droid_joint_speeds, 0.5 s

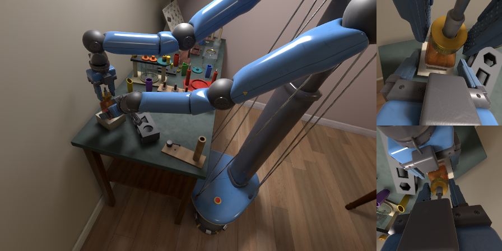R joints -7 46 47 0 -93 -119, 683 -146 921, 0 0 -100, 82 58 0, 45. L joints -25 35 39 32 -33 -44, 670 -136 838, 49 -55 -68, -75 -67 0, 94. Torso joints 728. Base. Camera 552 532 1439, -26 -65 -71, -97 21 15

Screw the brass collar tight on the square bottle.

[0.00, 0.01, -0.03, 0.00, 0.01, 0.53, 0.66, 0.00, 0.03, -0.06, 0.02, 0.02, -0.03, 0.25, 0.000, 0.000, 0.000, 0.000]
